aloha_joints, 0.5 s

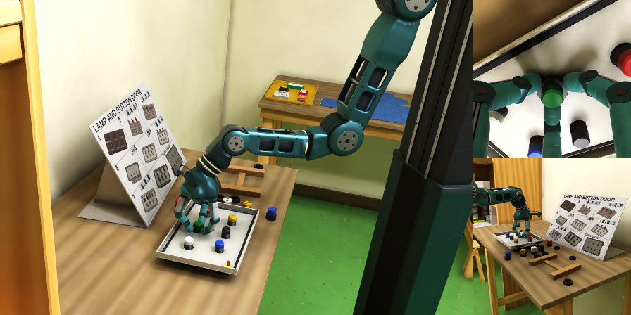R joints 3 9 84 8 -53 169, 500 -9 44, 0 1 -100, -99 -11 0, 25, tips 0 -21 152, 19 11 152, -17 10 152. Torso joints 844. Base. Camera 682 971 696, -24 -88 -42, -97 22 9
[0.052, 0.151, 1.472, 0.134, -0.933, 2.943, 0.17, 0.000, -0.021, 0.152, 0.019, 0.011, 0.152, -0.017, 0.010, 0.152, 0.844, 0.000, 0.000, 0.000]

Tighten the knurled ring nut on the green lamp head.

[0.058, 0.149, 1.485, 0.163, -0.950, 2.893, 0.20, 0.000, -0.023, 0.152, 0.020, 0.011, 0.152, -0.019, 0.011, 0.152, 0.844, 0.000, 0.000, 0.000]
